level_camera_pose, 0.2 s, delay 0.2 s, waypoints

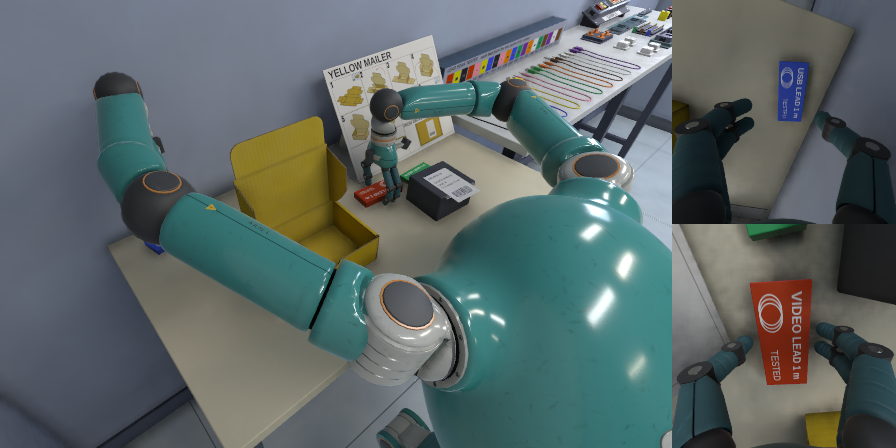R 114 627 802, 1 100 0, 55 0 -83, 70, tips 0 -44 146, 12 43 147, -12 43 147. L -370 527 632, 0 100 -1, -81 0 59, 68, tips 0 43 145, 12 -43 147, -12 -42 147. Base. Camera 1444, 0 68 73, 100 0 0
R528657450501600500555500417070t500500500i500500500m500500500 L408632408500600499419500559068t500500500i500500500m500500500 B500500500

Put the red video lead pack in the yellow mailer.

R528657450501600500555500416064t500504500i500496500m500496500 L407632408500600499419500559068m500499500
